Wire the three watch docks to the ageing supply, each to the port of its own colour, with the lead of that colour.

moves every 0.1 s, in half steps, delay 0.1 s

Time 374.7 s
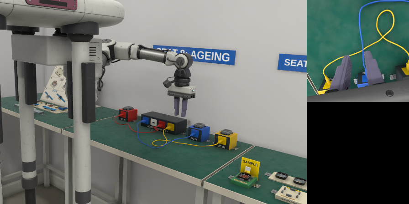C512 R532584563500600500422500562023e449519596

hold
hold
hold
hold
hold
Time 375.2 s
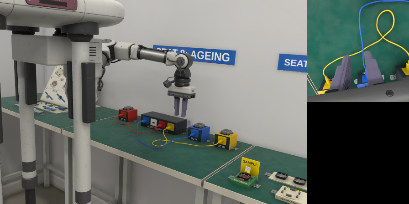C512 R532585563499600499422500562023e449519596

hold
hold
hold
hold
hold
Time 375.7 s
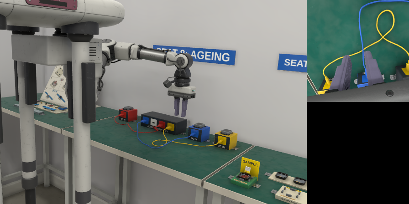C512 R532585563499600499422500562023e449519596

done
